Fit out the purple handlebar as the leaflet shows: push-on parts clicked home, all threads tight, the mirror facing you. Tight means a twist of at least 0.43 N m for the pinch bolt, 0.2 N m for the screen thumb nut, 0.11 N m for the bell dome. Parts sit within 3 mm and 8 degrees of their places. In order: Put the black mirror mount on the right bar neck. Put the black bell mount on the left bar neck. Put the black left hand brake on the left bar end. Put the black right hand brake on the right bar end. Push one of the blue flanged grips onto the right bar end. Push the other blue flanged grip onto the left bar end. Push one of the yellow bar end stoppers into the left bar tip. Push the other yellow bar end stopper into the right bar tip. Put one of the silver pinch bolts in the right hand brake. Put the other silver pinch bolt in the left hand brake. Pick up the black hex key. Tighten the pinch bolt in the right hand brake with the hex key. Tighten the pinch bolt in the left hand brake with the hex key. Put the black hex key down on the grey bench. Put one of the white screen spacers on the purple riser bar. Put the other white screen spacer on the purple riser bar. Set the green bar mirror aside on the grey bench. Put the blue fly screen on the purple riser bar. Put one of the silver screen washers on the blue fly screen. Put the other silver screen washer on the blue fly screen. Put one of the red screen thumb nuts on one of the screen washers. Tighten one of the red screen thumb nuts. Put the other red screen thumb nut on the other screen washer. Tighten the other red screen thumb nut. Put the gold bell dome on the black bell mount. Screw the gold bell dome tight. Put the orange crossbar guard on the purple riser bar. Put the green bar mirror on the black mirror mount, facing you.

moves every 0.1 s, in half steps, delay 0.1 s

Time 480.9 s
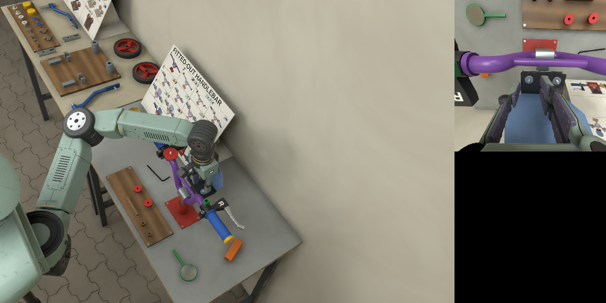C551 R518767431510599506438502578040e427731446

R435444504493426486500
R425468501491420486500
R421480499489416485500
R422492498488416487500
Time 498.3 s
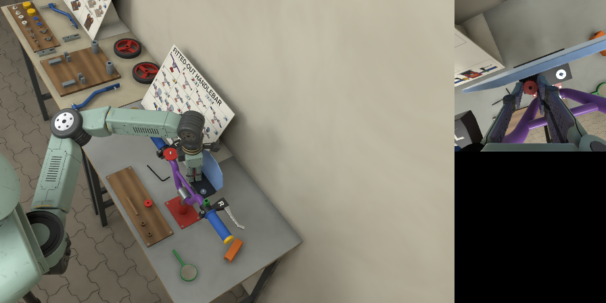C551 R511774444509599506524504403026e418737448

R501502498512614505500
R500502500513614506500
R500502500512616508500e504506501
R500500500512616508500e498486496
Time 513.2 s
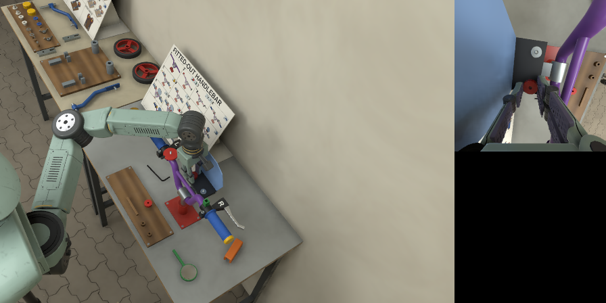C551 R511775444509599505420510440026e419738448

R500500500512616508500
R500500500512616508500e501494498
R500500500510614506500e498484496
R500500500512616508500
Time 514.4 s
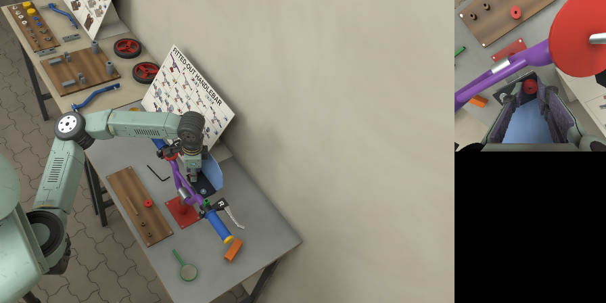C551 R511775444509599506491495599026e420742449

hold
hold
hold
R500500500500490500500e497488497
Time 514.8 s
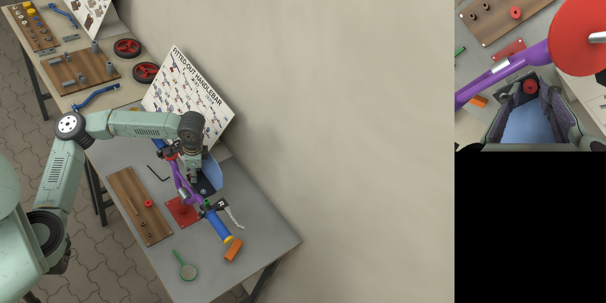C551 R511775444509599506491495599034e420742449

R500500500497452497500e489462491
R500500500492410493500
R500498500488390492500e488464489
R500500500488388492500
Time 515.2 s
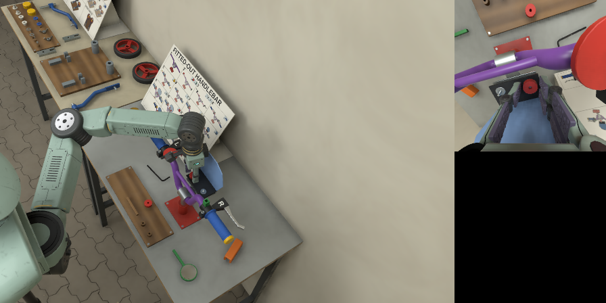C551 R511775444509599507458497591034e418736448

R499500502490386494500e495488496
R500500500490386494500
R502500501488384492500
R500498500489384491500
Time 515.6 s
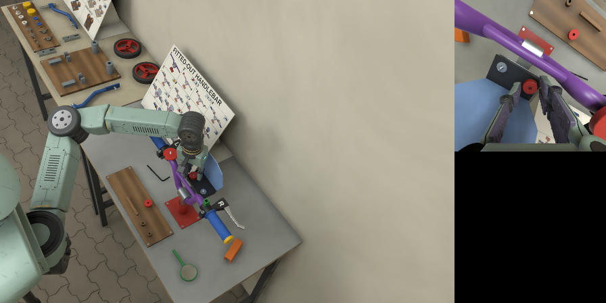C551 R511775444509599506405506530034e417732447

R498500499489384491500
R500500500490386494500e497486495
R502500501488384492500e502502501
R500500500488388492500e502510504
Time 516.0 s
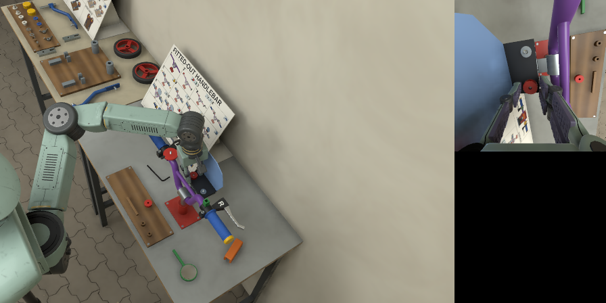C551 R511775444509599506416511447034e416727445

R498500499490388494500
R500500500490384494500e500506503
R500500500491386492500e500508503
R500502500489384491500
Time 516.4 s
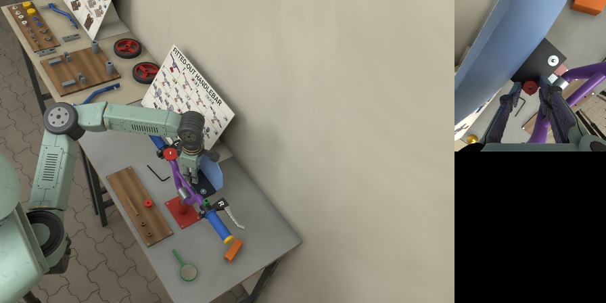C551 R511775444509599506484508402034e416728445

R500500500488384492500e500502500
R500498500488384492500e502504501
R502500501490386494500e502502501
R500500500490386494500e503504503
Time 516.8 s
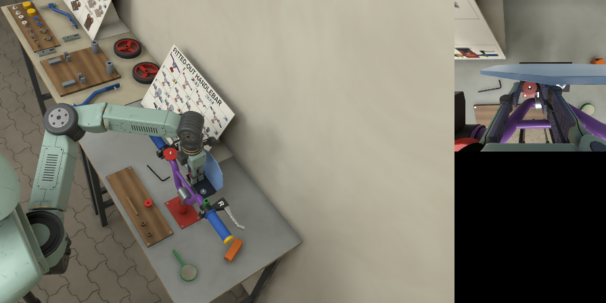C551 R511775444510599506564498423034e416729445

R500500500490384494500
R500500500488386492500e498498499
R500500500489386491500e500508503
R500500500490384494500
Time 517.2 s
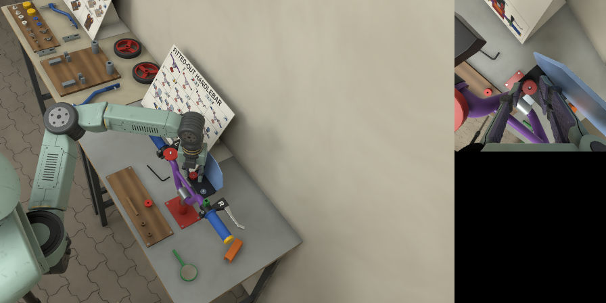C551 R511775444509599507599492487034e416728445

R500500500490384494500e503498500
R500500500490394494500e502504501
R500500500494434495500
R500500500497474497500
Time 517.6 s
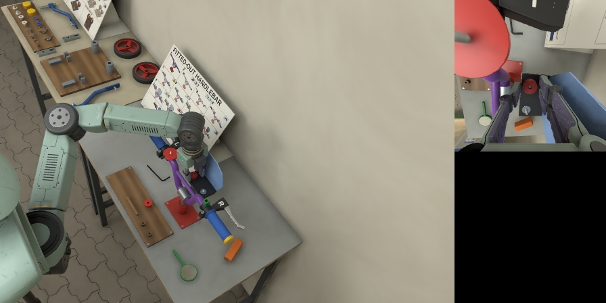C551 R511775444509599507569489571034e416728445

R500500500500496500500
hold
R500500500500500500466
hold
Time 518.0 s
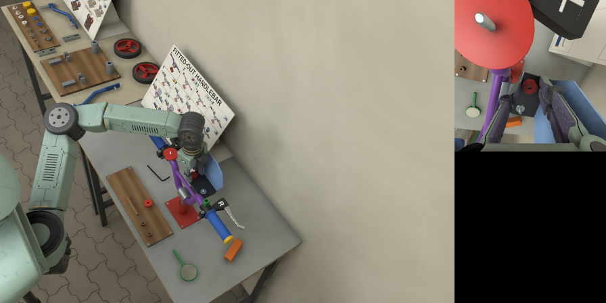C551 R511775444509599507560489579034e416728445

hold
hold
hold
hold
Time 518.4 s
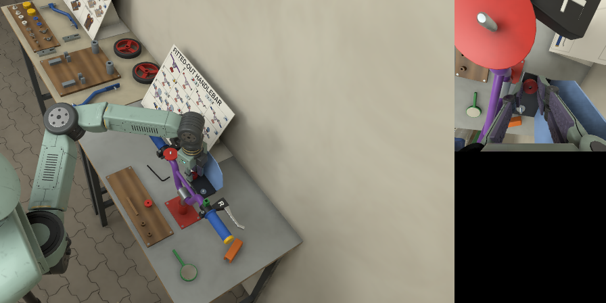C551 R511775444509599507560489579026e416728445

R502500501502508501500
R502500501505548504500
R502500501509590505500e504528511
R502500501512612505500
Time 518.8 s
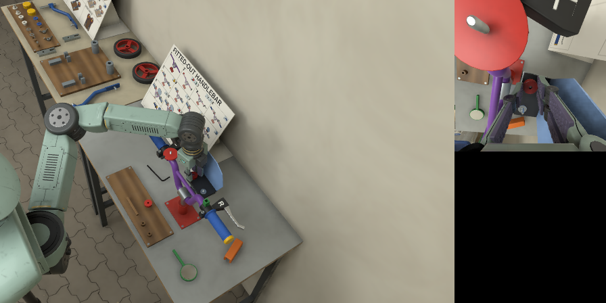C551 R511775443509599507564489576025e416729445

R502500501512614505500
R502500501513616506500
R502500501512616505500
R502500501510616506500
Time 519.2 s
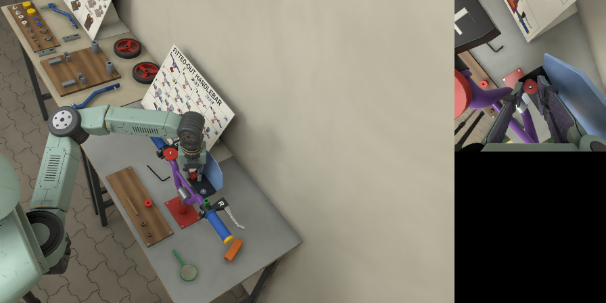C551 R511775444509599507599491495025e417734447

R502500501512618508500
R503500500512616508500e504504501
R503500500512616508500e501494498
R503500500512618508500
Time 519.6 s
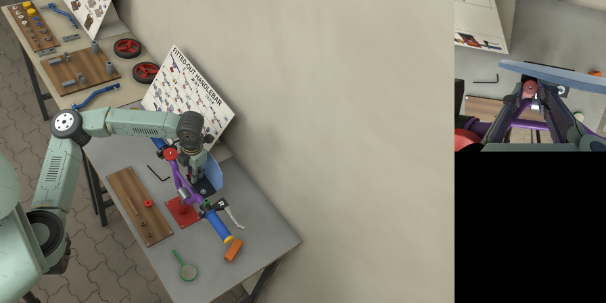C551 R510775444510599506562498422025e418738448

R503500500513616506500
R501500498513618506500e500492497
R501500498513614506500
R501500498515616508500
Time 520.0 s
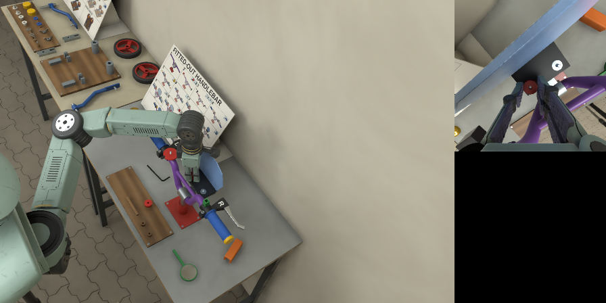C551 R511775444510599505482507402025e418738449

R501500498513618506500e504504501
R501500498513618506500e495486496
R500500500513616506500
R500500500513618506500
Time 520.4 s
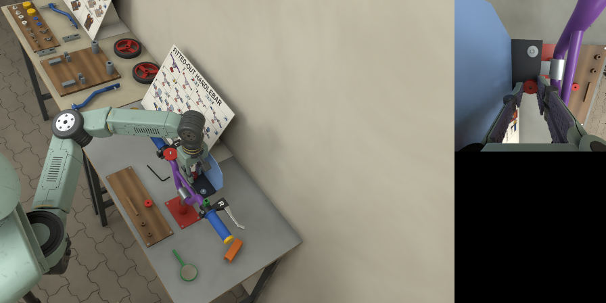C551 R511775444509599505415510449025e418738448

R500500500510616506500e500498500
R500500500512616508500e497488497
R500500500512618508500
R502500501512618508500
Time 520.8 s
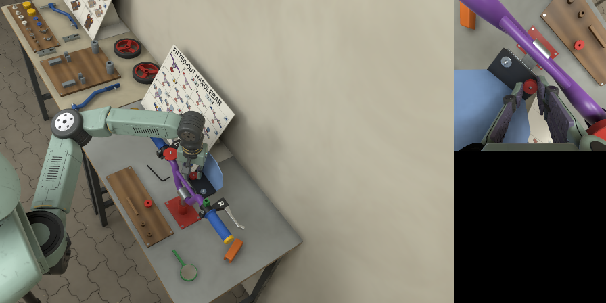C551 R511775444509599506405507531025e418737448

R503500503512616508500e501496498
R502500501512616508500e495484496
R500500500512612508500
R502500501509572505500
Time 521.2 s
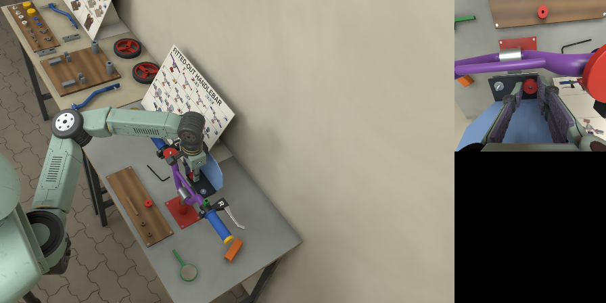C551 R511775444509599506460498592026e418737448

R502500501
R500500500500506500500
hold
hold
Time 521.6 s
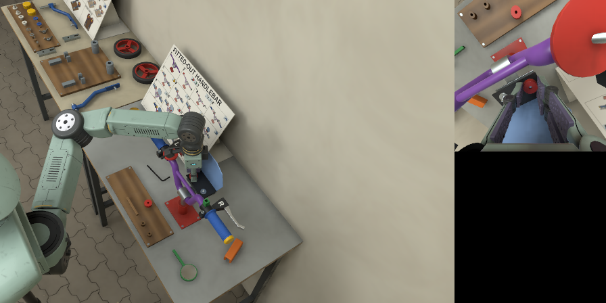C551 R511775444509599507490494599025e419738449

R500500500500500500510
R500500500500500500509
hold
hold
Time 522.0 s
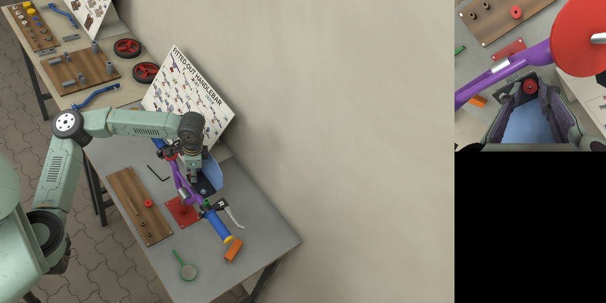C551 R511775444509599507490494599034e419738449

R500500500500496500500
R500500500497468497500
R500500500494436495500
R500500500493420496500
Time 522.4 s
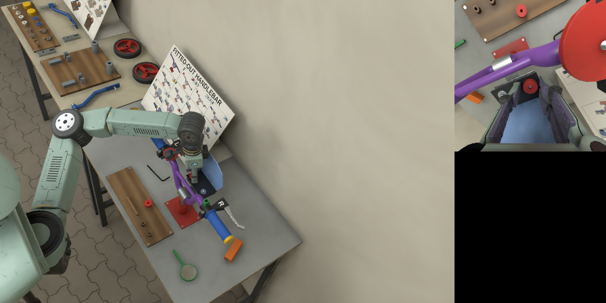C551 R511775444509599507475496597034e418738448

R499500502493418496500
R500500500492420493500
R500500500492424493500
R500500500494452498500
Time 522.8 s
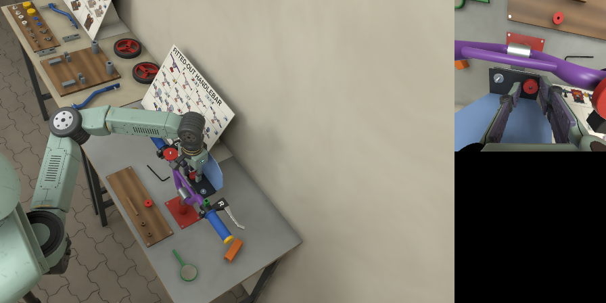C551 R511775444509599507425503566034e418735448

hold
R500500500500498500500
hold
R500498500500500500466
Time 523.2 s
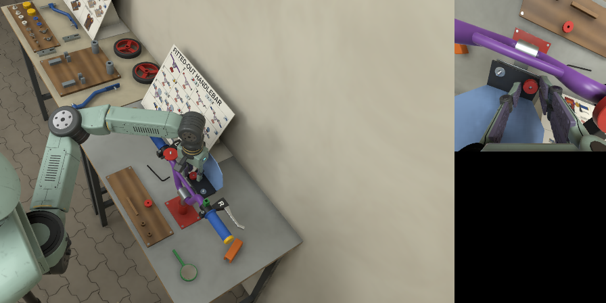C551 R511775444509599506416504554034e417733447

hold
R500500500
hold
hold
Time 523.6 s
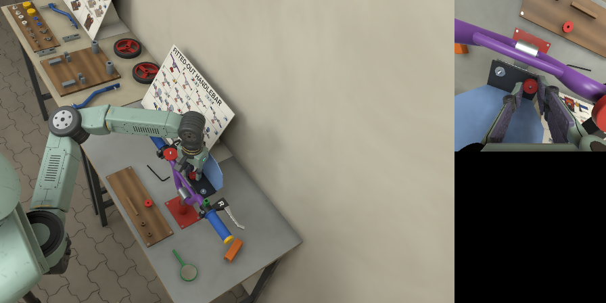C551 R511775444509599506416504554026e417733447

hold
R500500500500506500500
R500500500503534503500
R500500500507566504500
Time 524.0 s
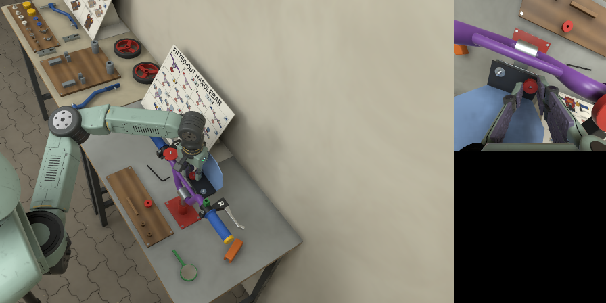C551 R511775444509599506418504557025e417733447

R500500500507580504500
R500500500507582504500
R500500500509584505500
R500500500509578505500
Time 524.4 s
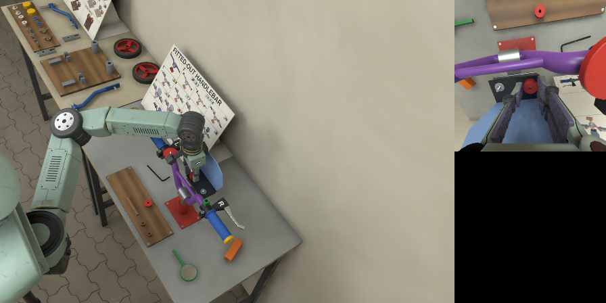C551 R511775444509599506462498592026e418737448

R502500501505550504500
R502500501502522501500
hold
hold
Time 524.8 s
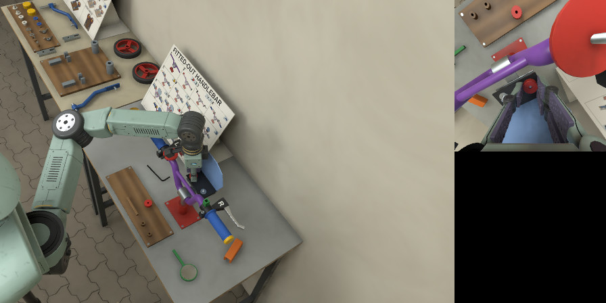C551 R511775444509599506490495599025e419739449

R500494500
R500488500
hold
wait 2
R500488500501500498510
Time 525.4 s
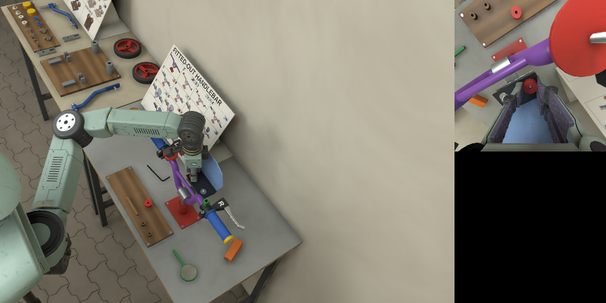C551 R511775444509599506490495599025e419739449

R500488500501500498509
hold
hold
hold
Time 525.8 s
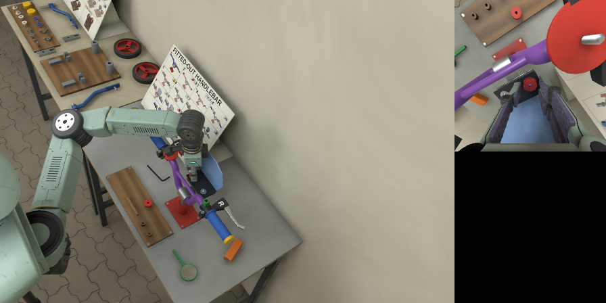C551 R511773444510599507490494599034e419738448

hold
R498500499
hold
hold
R498474490500498500506
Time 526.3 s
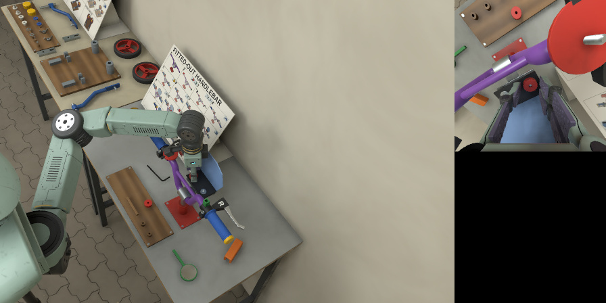C551 R511773444510599507490494599034e419738448

R496448478500490500500
R496430456500472497500
R496424435500452494500e503434476
R487428424500438494500
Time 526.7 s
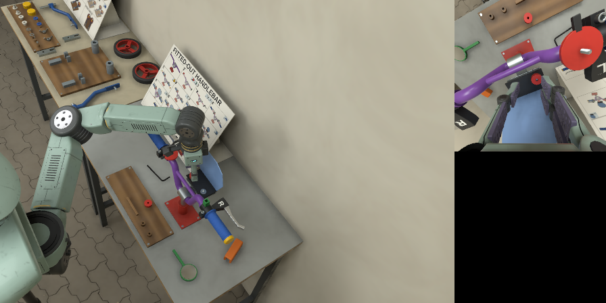C551 R510762437510599508476495597040e419732447

R474442424498432493500
R452472428495426493500
R431502436493424496500
R420528448490424499500e446502498
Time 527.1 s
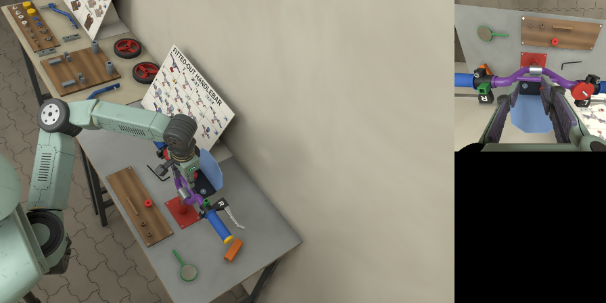C551 R502753421510599512431498573040e416719441

R420542464490424502500e445514502
R420558475489424506500e437506495
R424564486486428509500e445518499
R434576503487430512500e457538510
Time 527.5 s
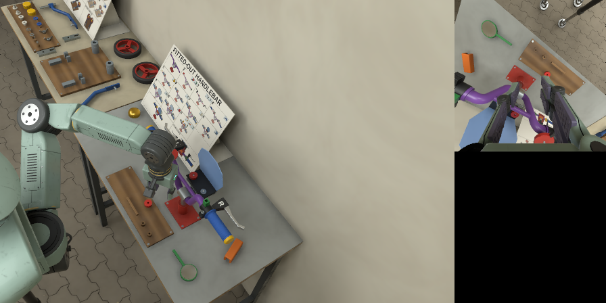C551 R486762414502600509403500526040e403718439

R448584523488434514500e464536508
R467588543492444515500
R484588558495458512500
R496588568496476507500
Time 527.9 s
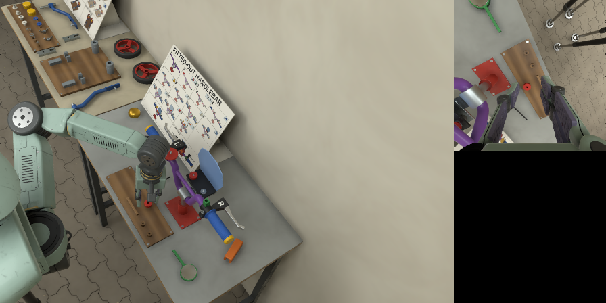C551 R476780420490600500402491481040e395725441

R501582565
R502568549
R500550527
R499530513
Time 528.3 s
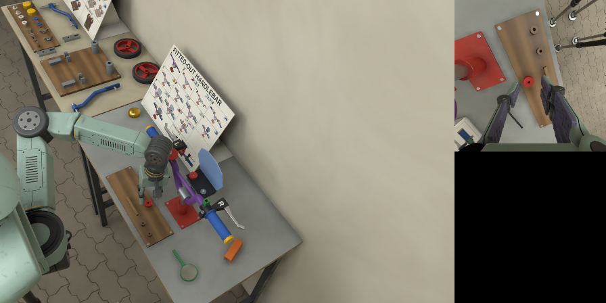C551 R476797432488599498404488475040e394734444

R500516506501500498500
hold
hold
R500500500
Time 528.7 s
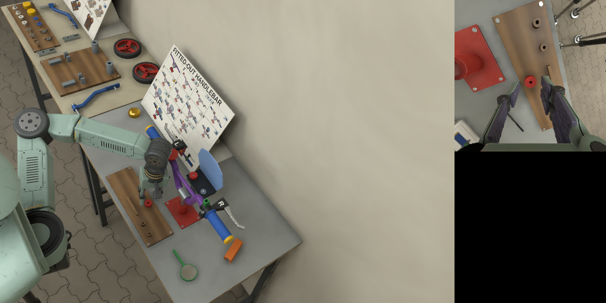C551 R476800433489599498404489475040e393736445

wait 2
R499512502
R497522500502500501500
R496528499
R496526499
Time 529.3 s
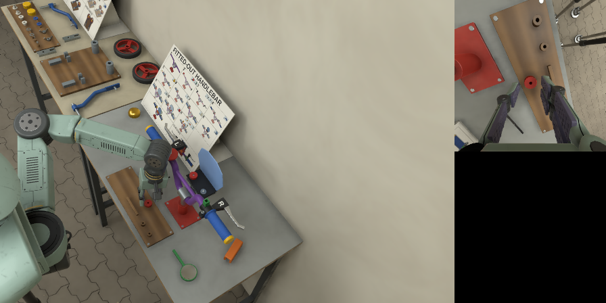C551 R475802433488599499404488474040e393737445

R497522500
R499516502
hold
hold
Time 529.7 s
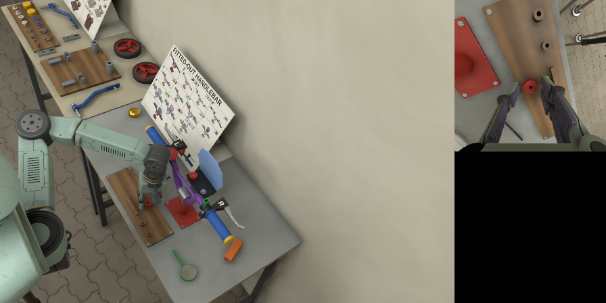C551 R475807433488599499404488474040e393739445

hold
R500500500501500498460
hold
R500500500500500500500
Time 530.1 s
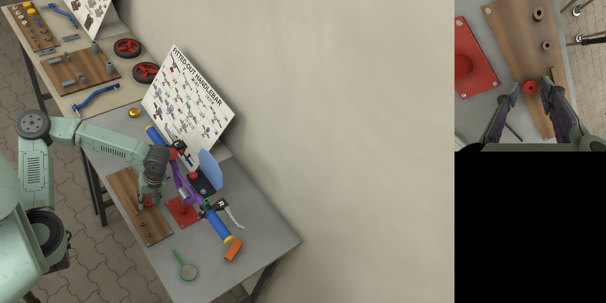C551 R475807433488599499404489474038e393739445

hold
hold
hold
hold
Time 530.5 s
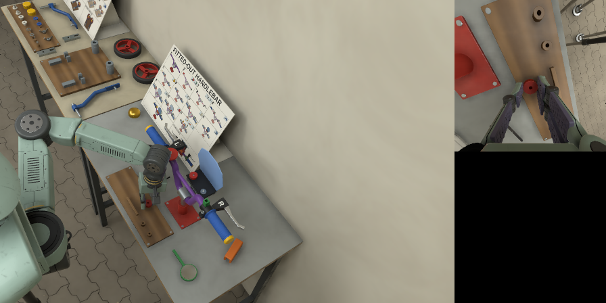C551 R475807433488599499404489474026e393739445

hold
hold
hold
R501472498503490497500
R504442498507474495500
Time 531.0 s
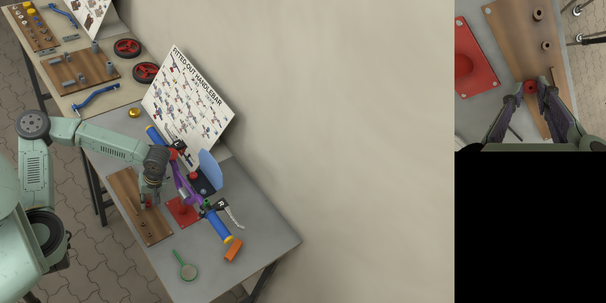C551 R475807433489599499404489474025e393739445

R512426495511450491500
R521430492515428486500e498460485
R526432491516414482500e498474490
R526434491514410478500e501496498
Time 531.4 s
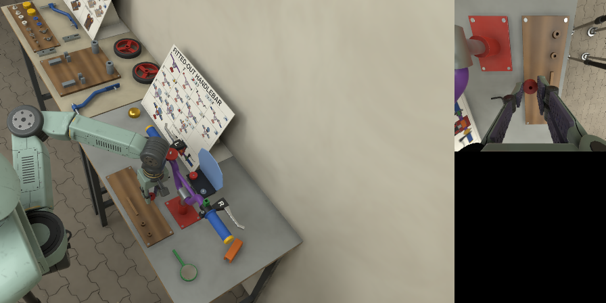C551 R478792432496600506423501436025e391731442

R524440491511412478500e503490497
R524444491507410477500e507492498
R524446491504408477500e507482495
R525448493500410476500e511484496
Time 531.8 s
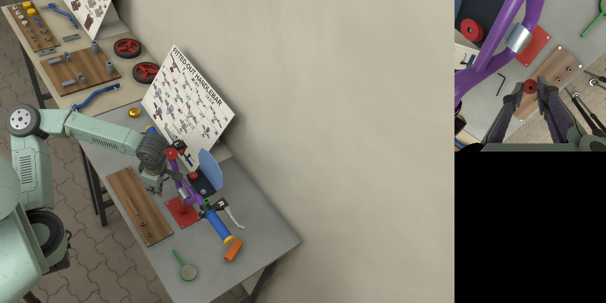C551 R483779430506599514480515403025e392728441

R528446495497408476500e515482498
R532448497494406476500e524490503
R534452498491408476500e530488502
R537454500489408477500e536492505
